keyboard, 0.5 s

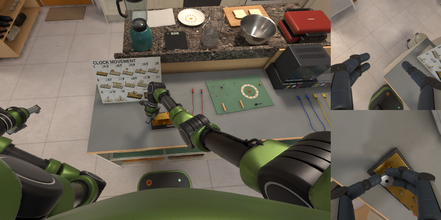R -75 913 403, 1 100 1, 47 -1 88, 11, tips 0 -16 128, 12 8 129, -12 17 130. L -556 588 251, -41 84 36, 66 0 75, 67, tips 0 43 145, 12 -41 147, -12 -41 147. Base. Camera 983, 0 90 44, 100 0 0

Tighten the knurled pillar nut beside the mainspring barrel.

R> r1 w1 e42 x11 L> x1
